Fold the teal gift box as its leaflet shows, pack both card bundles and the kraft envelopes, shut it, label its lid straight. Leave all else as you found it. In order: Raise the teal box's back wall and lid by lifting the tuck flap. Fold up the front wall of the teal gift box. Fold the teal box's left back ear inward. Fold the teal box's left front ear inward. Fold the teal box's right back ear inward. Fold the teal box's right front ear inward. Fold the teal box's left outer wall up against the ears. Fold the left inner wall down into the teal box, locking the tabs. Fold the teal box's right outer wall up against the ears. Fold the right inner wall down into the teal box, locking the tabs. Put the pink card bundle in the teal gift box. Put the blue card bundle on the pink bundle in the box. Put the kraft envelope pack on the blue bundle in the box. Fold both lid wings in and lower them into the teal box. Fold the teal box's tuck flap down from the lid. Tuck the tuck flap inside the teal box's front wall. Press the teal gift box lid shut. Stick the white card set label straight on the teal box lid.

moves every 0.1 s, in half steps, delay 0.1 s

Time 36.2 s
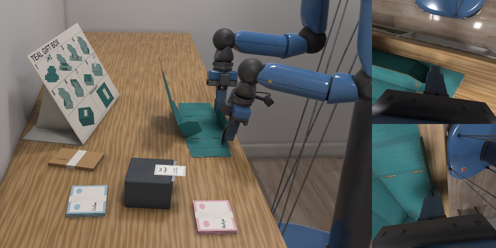C525 R532665639499596473599504511001e609611676 L532669595481597516509517402000e620611564

L448498543
L463500550
L480500548
L496500546
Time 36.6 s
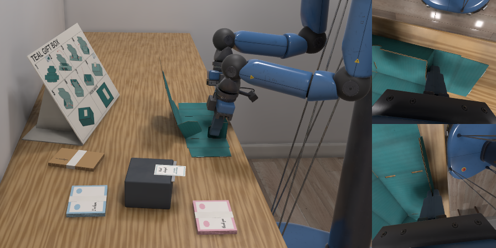C525 R532665639499596473599504511001e609611676 L524669605481597515509517402000e609611567

L506498543
L516498538
L519500531
L513500516
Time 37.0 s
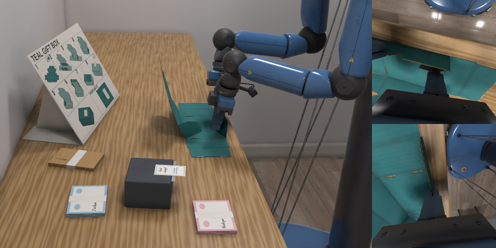C525 R532665639499596473599504511001e609611676 L527669613481597515509517402000e609611568

L503500505
hold
hold
hold
L486484499495526506530
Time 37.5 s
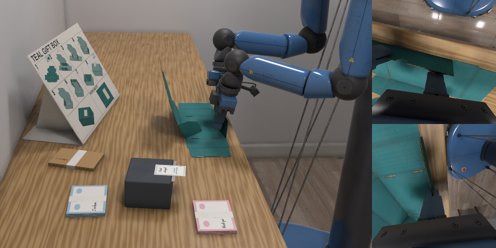C525 R532665639499596473599504511001e609611676 L527669614481597515509517402000e609611568

L474468497490552512500
L484466500491562511500
L500470503493564505500
L506472505495564503500
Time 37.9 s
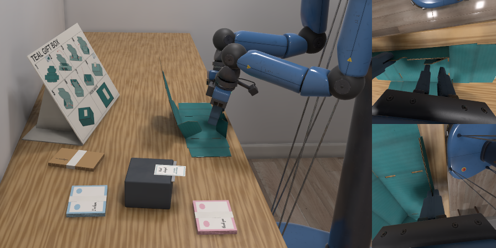C525 R532665639499596473599504511001e609611676 L524662614481597518466511407030e607611568

L509472505495564503500
L512476504495564503500
L515478504495564503500
L519488505496564505500
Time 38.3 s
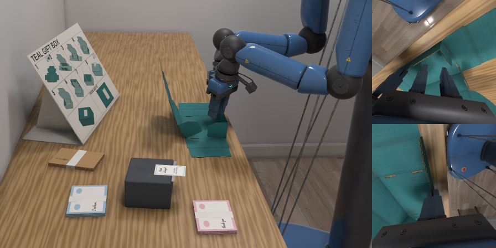C525 R532665639499596473599504511001e609611676 L527656615488597522425506434030e606611569

L522496505498562509500
L526500506498562509500
L526506506498560509500
L519528505499548507500
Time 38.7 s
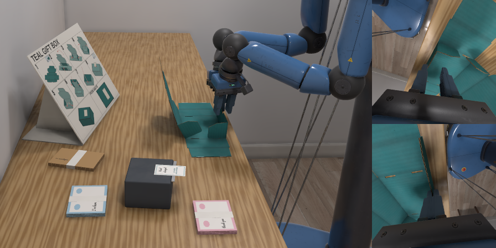C525 R532665639499596473599504511001e609611676 L532656616493597525403499475030e608611568

L510548503501532506490
L504544501500516503500
L501530498499504502470
L500516500
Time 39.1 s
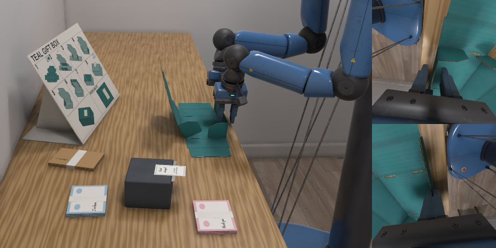C525 R532665639499596473599504511001e609611676 L534665617494597525401497490023e609611567

L500506500500500500500
hold
R502506501501500498523
hold
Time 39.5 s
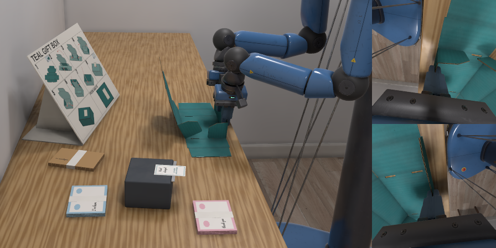C525 R532665639499596473599504511001e609611676 L534666617494597525401496490002e610611567

hold
R500502500
hold
hold
R499494502500502500500
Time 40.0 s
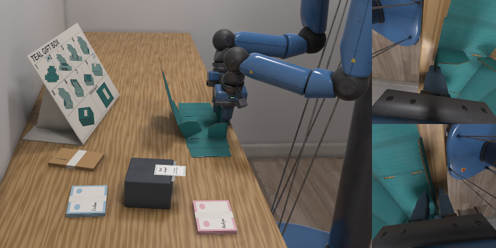C525 R532666639500596474599503511024e609611676 L534666617494597525401496490002e610611567

R496464512497508497500
R492436527492518494476
R484450546486534486500
R476478565479548481500
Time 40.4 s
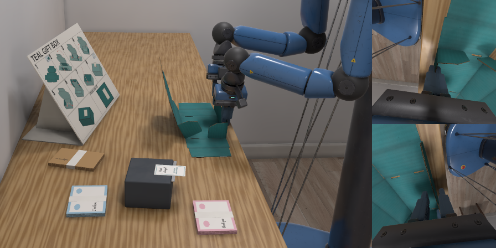C525 R531657643500595469600500501024e608611674 L534666617494597525401496490002e610611567

R473494576478556480500
R473496576479556478500
R468498569478554477500
R461502561477554474500
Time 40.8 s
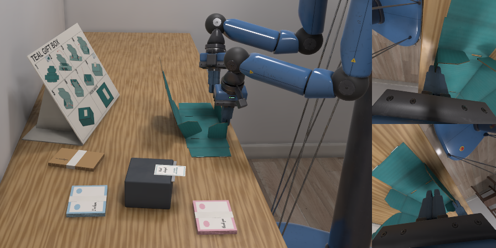C525 R525655659499588453591481462000e602611673 L534666617494597525401496490002e610611567

R453508549475550470500
R443514539475546467500
R438516532473546466500
R436518528475546464500
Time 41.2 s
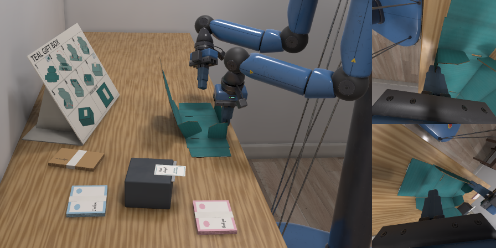C525 R514657669498578437563452439000e587610679 L534666616494597525401496490002e610611567

R429520515478544464500
R420524497482542465500
R418530478491536473500
R425534463499528482500
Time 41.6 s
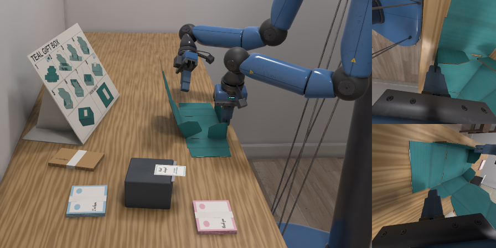C525 R497662671495567426526430434000e571605685 L534666617494597525401496490002e610611567

R447528460506518492500
R471522469509510502500
R488512483
hold
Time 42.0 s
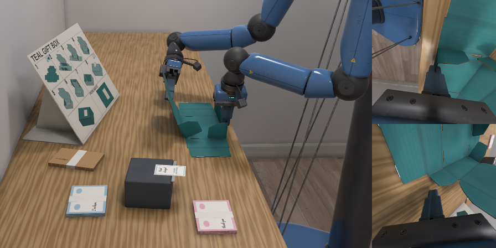C525 R487668664490570429514431429000e567604683 L534666617494597525401497490002e610611567

hold
hold
R503504467
R509506441
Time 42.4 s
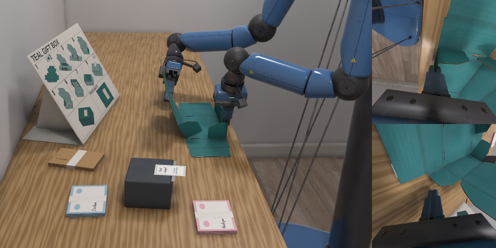C525 R487668663489570430515431429000e567604683 L534666617494597525401496490002e610611567

R527504463
R543500501
R558500508
R562498496503500500500
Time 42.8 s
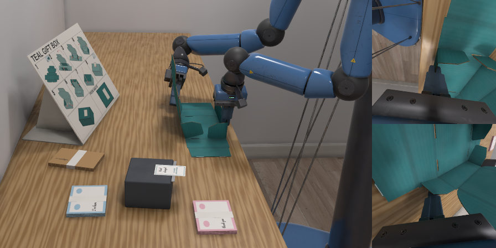C525 R496668657489570430515431429000e577608679 L534666616494597525401497490002e610611567

R554488474514504508500
R541478459523506516500
R525482459523508516500
R511494468517506514500
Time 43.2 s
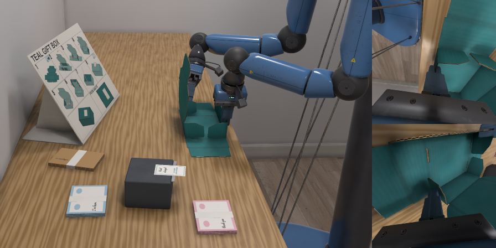C525 R505665650480578441517444419000e595611674 L534666617494597525401496490002e610611567

R505502471514504511500
R504506470514506511500
R503518464518506509500
R498530460523504506500
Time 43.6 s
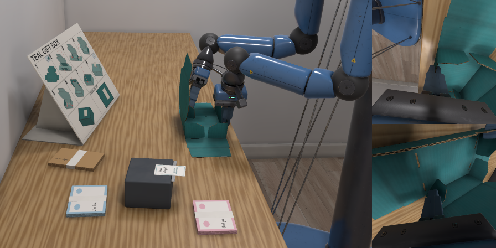C525 R506667643471583452517456412000e603611673 L534666616494597525401497490002e610611567

R488526464525504504500
R476512473523506503500
R481502485513504503500
R498496496504500501500
